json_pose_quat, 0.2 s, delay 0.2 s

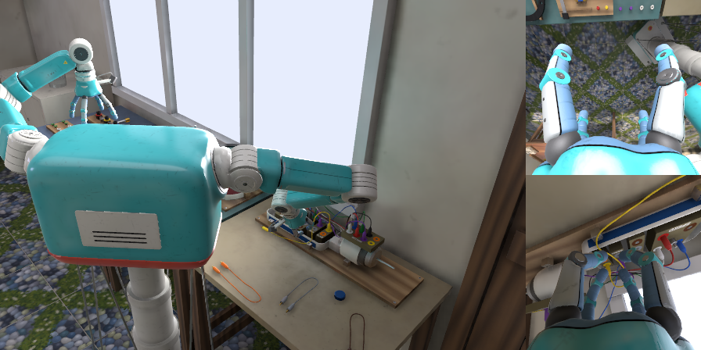R 327 -457 110, 46 -34 -82, 82 -20 54, 26, tips 0 -20 123, 20 0 124, 0 20 123, -20 0 123. L 406 259 474, 0 0 -100, 0 -100 0, 126, tips 0 73 123, 73 0 123, 0 -73 123, -73 0 123. Base. Camera -930 -368 1046, 86 4 -50, 5 -100 2
{"right": {"position": [0.327, -0.457, 0.110], "rotation": [0.284, 0.769, 0.566, 0.088], "gripper": 0.026, "thumb": [0.000, -0.020, 0.123], "index": [0.020, 0.000, 0.124], "middle": [0.000, 0.020, 0.123], "ring": [-0.020, 0.000, 0.123]}, "left": {"position": [0.406, 0.259, 0.474], "rotation": [0.000, 1.000, 0.000, 0.002], "gripper": 0.126, "thumb": [0.000, 0.073, 0.123], "index": [0.073, 0.000, 0.123], "middle": [0.000, -0.073, 0.123], "ring": [-0.073, 0.000, 0.123]}, "base": [0.000, 0.000, 0.000]}

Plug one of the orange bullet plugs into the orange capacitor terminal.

{"right": {"position": [0.292, -0.373, 0.104], "rotation": [0.135, 0.877, 0.399, 0.230], "gripper": 0.029, "thumb": [0.000, -0.022, 0.123], "index": [0.022, 0.000, 0.124], "middle": [0.000, 0.022, 0.124], "ring": [-0.022, 0.000, 0.123]}}
